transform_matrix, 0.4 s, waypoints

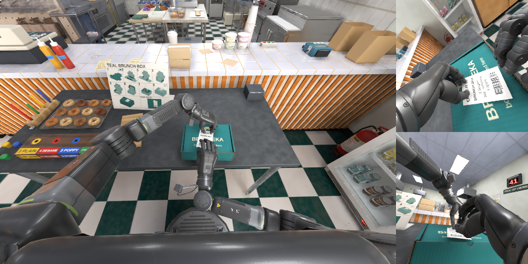R 395 -20 147, 94 13 -33, 35 -34 87, 28, tips 15 25 124, 21 69 126, 4 68 126, -13 69 121, -28 71 109. L 514 -64 104, 0 -3 -100, -4 100 -3, 20, tips 17 -29 125, 21 -64 125, 4 -64 125, -12 -65 122, -27 -67 109. Base. Head -1 51. Camera 68 -2 657, 62 -1 -78, -2 -100 0
right matrix: -0.004 0.354 0.935 0.395 0.931 -0.339 0.133 -0.020 0.364 0.872 -0.328 0.147; gripper: 0.028; thumb: 0.015 0.025 0.124; index: 0.021 0.069 0.126; middle: 0.004 0.068 0.126; ring: -0.013 0.069 0.121; little: -0.028 0.071 0.109
left matrix: -0.999 -0.041 0.001 0.514 -0.041 0.999 -0.034 -0.064 0.000 -0.034 -0.999 0.104; gripper: 0.020; thumb: 0.017 -0.029 0.125; index: 0.021 -0.064 0.125; middle: 0.004 -0.064 0.125; ring: -0.012 -0.065 0.122; little: -0.027 -0.067 0.109
base: 0.000 0.000 0.000
head: -0.021 0.893

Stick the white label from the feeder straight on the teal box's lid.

right matrix: -0.241 0.404 0.882 0.414 0.968 0.032 0.249 0.004 0.073 0.914 -0.399 0.136; thumb: 0.015 0.025 0.125; index: 0.021 0.068 0.126; little: -0.027 0.070 0.109
left matrix: -0.999 -0.041 0.001 0.513 -0.041 0.998 -0.037 -0.063 0.000 -0.037 -0.999 0.100; gripper: 0.021; thumb: 0.017 -0.028 0.125; middle: 0.004 -0.064 0.126
head: -0.019 0.893
